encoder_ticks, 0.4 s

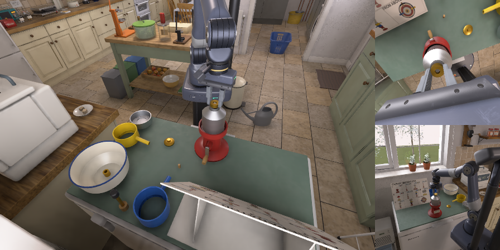R joints -10 24 84 0 72 -150, 484 76 273, -1 0 -100, -34 -94 1, 31. Torso joints 580. Base. Camera 991 58 645, -71 -12 -69, -12 99 -5
1932,2322,3004,2046,2871,345,31,580,0,0,2048

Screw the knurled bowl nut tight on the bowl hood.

1932,2323,3004,2047,2868,778,0,580,0,0,2048
